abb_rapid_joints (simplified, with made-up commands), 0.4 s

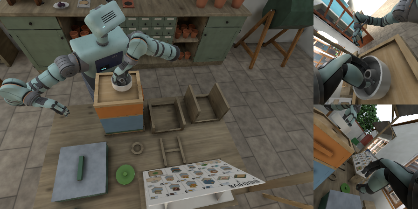R joints 2 67 59 128 130 -86 20, 400 -362 349, 39 27 -88, 72 50 48, 30, tips 13 18 105, 21 61 105, 5 60 105. L joints 111 38 -43 98 136 -101 34, 417 -62 406, 0 0 -100, -3 100 0, 24, tips 13 -20 104, 20 -57 105, 5 -56 105. Torso joints 140. Base. Camera 918 -285 985, -41 40 -82, 61 79 8
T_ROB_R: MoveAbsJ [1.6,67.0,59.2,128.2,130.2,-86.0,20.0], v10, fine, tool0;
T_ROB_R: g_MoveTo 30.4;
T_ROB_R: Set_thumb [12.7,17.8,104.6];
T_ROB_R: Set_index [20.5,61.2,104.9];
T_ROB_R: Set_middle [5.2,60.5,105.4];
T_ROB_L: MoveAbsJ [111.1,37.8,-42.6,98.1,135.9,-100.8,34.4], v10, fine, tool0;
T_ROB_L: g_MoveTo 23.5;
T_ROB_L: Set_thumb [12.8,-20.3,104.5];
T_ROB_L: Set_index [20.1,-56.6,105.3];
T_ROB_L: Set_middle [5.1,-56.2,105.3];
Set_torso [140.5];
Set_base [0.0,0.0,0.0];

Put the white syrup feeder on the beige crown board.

T_ROB_R: Set_index [20.5,60.4,105.4];
T_ROB_R: Set_middle [5.7,61.1,106.1];
T_ROB_L: MoveAbsJ [111.1,37.8,-42.6,98.1,136.0,-100.9,34.4], v10, fine, tool0;
T_ROB_L: g_MoveTo 8.8;
T_ROB_L: Set_thumb [14.1,-33.6,101.3];
T_ROB_L: Set_index [19.0,-48.9,103.3];
T_ROB_L: Set_middle [4.9,-48.5,102.4];
Set_base [1.8,-6.3,0.7];
